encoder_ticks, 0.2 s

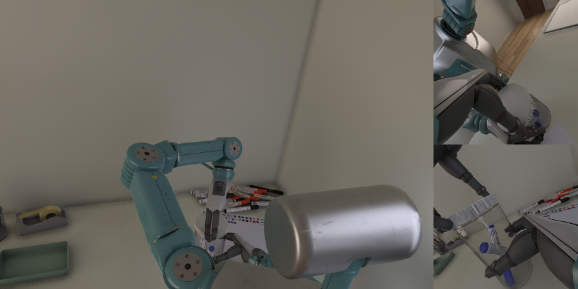R joints 60 -21 -80 45 118 -14 3, 426 346 79, -46 83 -31, 88 48 -1, 88, tips 17 -6 125, 21 99 126, 4 95 126. L joints 121 58 -117 89 129 -104 -128, 420 352 188, 0 0 -100, 92 39 0, 90, tips 16 10 124, 22 -95 126, 4 -95 125. Torso joints 228. Camera -356 25 994, 77 34 -54, 46 -88 11
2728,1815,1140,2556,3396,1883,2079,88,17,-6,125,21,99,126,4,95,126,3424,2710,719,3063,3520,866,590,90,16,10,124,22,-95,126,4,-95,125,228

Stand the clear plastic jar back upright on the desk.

2724,1811,1147,2552,3396,1877,2065,72,13,31,126,21,81,129,4,85,126,3408,2673,734,3070,3466,812,473,75,14,-32,127,20,-72,127,5,-77,124,228
